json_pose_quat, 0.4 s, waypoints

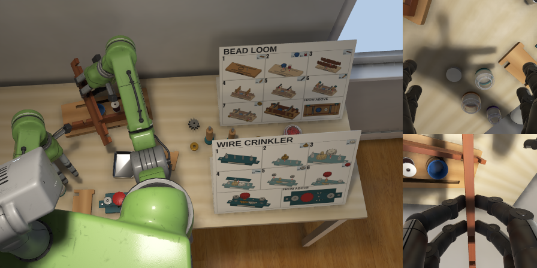R 573 37 204, 6 53 -84, -43 78 46, 3, tips 19 -9 146, 18 10 146, -18 11 146, -18 -8 146. L 377 144 129, 1 1 -100, -81 -58 -1, 126, tips 18 73 147, 18 -73 147, -18 -73 147, -18 73 147. Base. Camera -103 -269 1469, 37 -2 -93, -6 -100 0
{"right": {"position": [0.573, 0.037, 0.204], "rotation": [0.091, -0.205, 0.938, 0.265], "gripper": 0.003, "thumb": [0.019, -0.009, 0.146], "index": [0.018, 0.010, 0.146], "middle": [-0.018, 0.011, 0.146], "ring": [-0.018, -0.008, 0.146]}, "left": {"position": [0.377, 0.144, 0.129], "rotation": [0.005, -0.890, 0.456, -0.003], "gripper": 0.126, "thumb": [0.018, 0.073, 0.147], "index": [0.018, -0.073, 0.147], "middle": [-0.018, -0.073, 0.147], "ring": [-0.018, 0.073, 0.147]}, "base": [0.000, 0.000, 0.000]}

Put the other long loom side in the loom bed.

{"right": {"position": [0.580, 0.067, 0.213], "rotation": [0.082, -0.432, 0.884, 0.157], "gripper": 0.000, "thumb": [0.019, 0.023, 0.125], "index": [0.018, -0.034, 0.110], "middle": [-0.018, -0.033, 0.112], "ring": [-0.018, 0.035, 0.112]}, "left": {"position": [0.289, 0.107, 0.118], "rotation": [0.000, -0.754, 0.656, -0.002], "thumb": [0.018, 0.074, 0.147]}, "base": [0.000, 0.000, 0.001]}
